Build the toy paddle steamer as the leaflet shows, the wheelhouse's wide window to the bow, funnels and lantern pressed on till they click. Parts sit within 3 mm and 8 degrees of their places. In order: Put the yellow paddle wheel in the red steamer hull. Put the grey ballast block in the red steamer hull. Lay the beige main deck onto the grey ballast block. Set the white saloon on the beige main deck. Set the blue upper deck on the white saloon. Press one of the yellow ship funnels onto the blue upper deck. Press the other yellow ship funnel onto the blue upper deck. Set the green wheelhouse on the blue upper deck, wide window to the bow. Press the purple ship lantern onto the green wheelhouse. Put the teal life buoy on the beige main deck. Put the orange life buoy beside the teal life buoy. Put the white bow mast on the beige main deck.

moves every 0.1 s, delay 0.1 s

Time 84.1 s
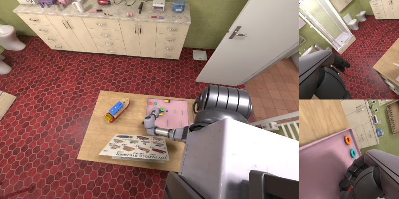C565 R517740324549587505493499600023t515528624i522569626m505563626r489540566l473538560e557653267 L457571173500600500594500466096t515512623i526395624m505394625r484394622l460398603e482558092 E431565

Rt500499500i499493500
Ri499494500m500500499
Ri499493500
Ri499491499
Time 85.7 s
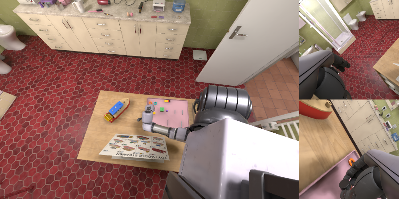C565 R497727324523597495479510597017t515529624i522562626m505560625r488541557l473539553e560652266 L457571173500600500594500466096t515512623i526395624m505394625r484394622l460398603e482558092 E431565

R448477505489490524500t505535485i498479491m500485493r500502499
R447478505489490524500t506538482i498477490m500483492l500501499
R448481505489490524500
R448482505489490524500
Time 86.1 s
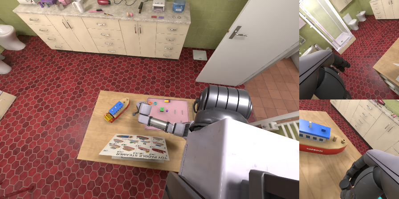C565 R475718324493598480461515591016t515530624i522561626m505560625r488543556l472540551e559653271 L457571173500600500594500466096t515512623i526395624m505394625r484394622l460398603e482558092 E431565

R447484506488490524500
R447485505488490524500
R447487505488490524500
R447489505489490524500
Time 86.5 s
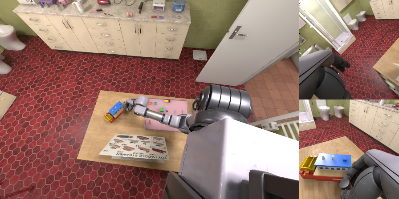C565 R451711325465585461443514581016t515530624i522561626m505560625r488543556l472540551e553654282 L457571173500600500594500466096t515512623i526395624m505394625r484394622l460398603e482558092 E431565

R447491506489490524500
R447493506488490523500
R453496506489492520500
R460499505491493517500
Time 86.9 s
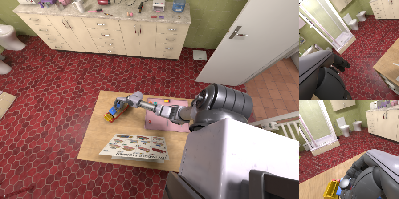C565 R428707326448563442428505569016t515530624i522561626m505560625r488543556l472540551e541652295 L457571173500600500594500466096t515512623i526395624m505394625r484394622l460398603e482558092 E431565

R473502504494495512500
R485503503497498507500
R495503502
R499502501t506535485i498478491m500485493
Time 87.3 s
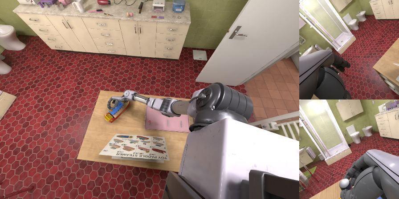C565 R418706326443550434424499565016t515530624i522561626m505560625r488543556l472540551e527647305 L457571173500600500594500466096t515512623i526395624m505394625r484394622l460398603e482558092 E431565

Rt505527490i499483493m500489495l500501499
hold
R500501499501500500500
R500501499505500498500t503528490
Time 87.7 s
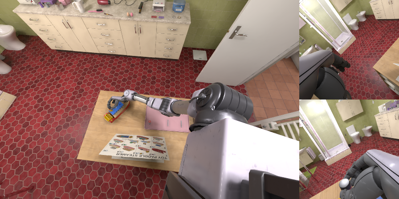C565 R418707327443550435424499565017t516529624i522562626m505560625r488543556l472541550e526647306 L457571173500600500594500466096t515512623i526395624m505394625r484394622l460398603e482558092 E431565

R501502498509500496500
R501503498508500497500
R501504500505500498500
R500504501
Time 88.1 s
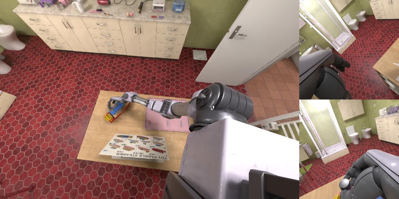C565 R418708326445558440424495565017t515529624i522561626m505560625r488543556l472541550e527648303 L457571173500600500594500466096t515512623i526395624m505394625r484394622l460398603e482558092 E431565

R500503500
R500502499
hold
hold
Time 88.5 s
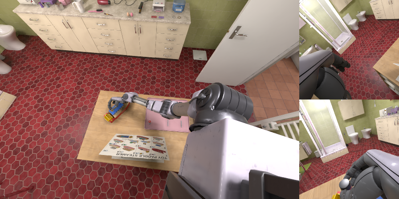C565 R418709326446559440424495565017t515529624i522561626m505560625r488543556l472541550e527648302 L457571173500600500594500466096t515512623i526395624m505394625r484394622l460398603e482558092 E431565

hold
R500503500
R499507500
R499510500
R500511500
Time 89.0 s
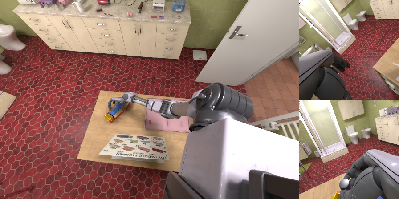C565 R418711326445559440424495565017t515529624i522561626m505560625r488543556l472541550e526648303 L457571173500600500594500466096t515512623i526395624m505394625r484394622l460398603e482558092 E431565

R501511500501500499500
R500509500
R501510499t502532487i498481493m500488495
R502511498t501536484i498479492m500488494
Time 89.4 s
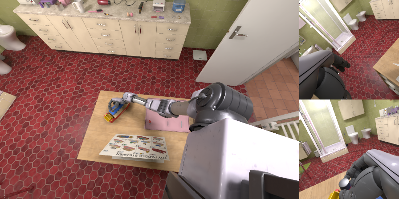C565 R418714327445559441424495565016t518529625i522561626m505559624r488543556l472541550e523647304 L457571173500600500594500466096t515512623i526395624m505394625r484394622l460398603e482558092 E431565

Rt502539482i498478491m500485493
R503509498500500499500
R503507497
R503505497
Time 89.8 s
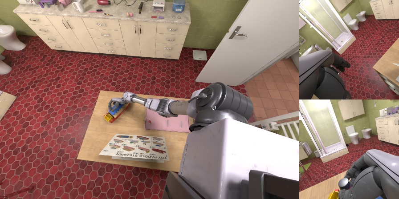C565 R418714327445559440424494565016t518528625i522561626m505558624r488543556l472541550e522646304 L457571173500600500594500466096t515512623i526395624m505394625r484394622l460398603e482558092 E431565

R502502497
R502499498
R501497498
R500497498
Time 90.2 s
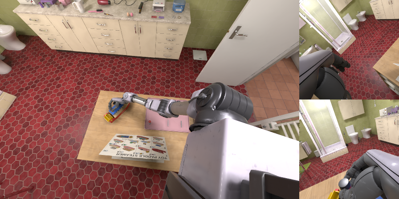C565 R418713327446559441424495565016t517529624i522561626m505559624r488543556l472541550e524647304 L457571173500600500594500466096t515512623i526395624m505394625r484394622l460398603e482558092 E431565

Rt503532487i498482493m500487493
Rt504530488m500488494
Rt505534486i498481493m500486493
R500498501t505537483i498479491m500485492
Rt506539482i498478491m500484491
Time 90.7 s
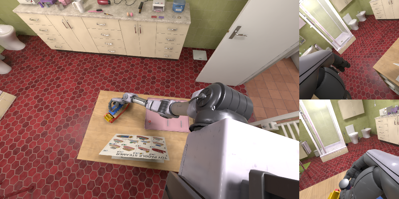C565 R418713326446560441424495565016t516529624i522561626m505559625r488543556l472541550e524647303 L457571173500600500594500466096t515512623i526395624m505394625r484394622l460398603e482558092 E431565

hold
hold
R500500501t504530489i499483494m500487494
Rt501511497i499494498m500496498
R500500501t500499500i500501500m500501500
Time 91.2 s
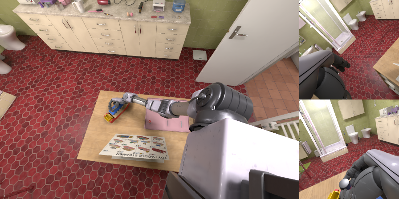C565 R418713326446560441424495565016t516529625i522561626m505559624r488543556l472541550e524647303 L457571173500600500594500466096t515512623i526395624m505394625r484394622l460398603e482558092 E431565

R500500500
Ri500501500m500501500
Rt500500499m500501500
Rt500498500i500503500m500503500
Rt500496499i501507499m500507500r500499503l500499503
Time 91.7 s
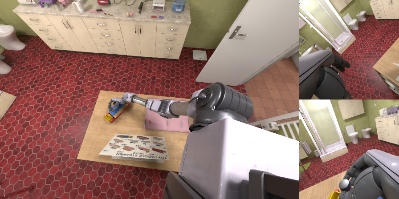C565 R418713326446559441424495565021t516526625i522563626m505561625r488543556l472541550e524647303 L457571173500600500594500466096t515512623i526395624m505394625r484394622l460398603e482558092 E431565

R501497501t500495499i501508499m500508500r500499505l500499504
R503494503500499500500t500498500i500505500r500499505l500499504
R509491505502497501500t499500500r500499505l500499504
R516488507504495502500m500501501r500499505l500499504
